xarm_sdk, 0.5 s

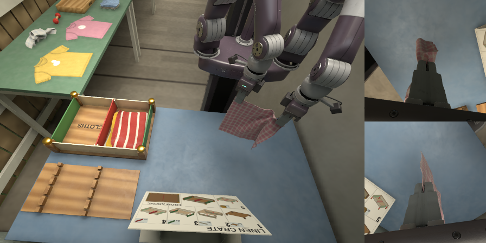R 337 -39 1155, 0 -1 -100, -87 49 0, 2. L 415 111 1153, 0 0 -100, 88 -48 0, 2. Base. Camera 808 -234 1644, -56 -2 -83, -14 99 6
right.set_servo_cartesian([337.2, -39.4, 1154.6, -180.0, -0.5, -119.3])
right.set_gripper_position(18)
left.set_servo_cartesian([415.0, 110.9, 1152.6, 180.0, -0.1, 61.1])
left.set_gripper_position(19)
base.move(0.0, 0.0, 0.0)

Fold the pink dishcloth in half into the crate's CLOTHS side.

right.set_servo_cartesian([338.3, -32.1, 1155.0, -180.0, -0.5, -120.3])
right.set_gripper_position(3)
left.set_servo_cartesian([419.6, 118.0, 1152.8, 180.0, 0.0, 60.1])
left.set_gripper_position(0)
base.move(0.0, -0.2, 0.0)
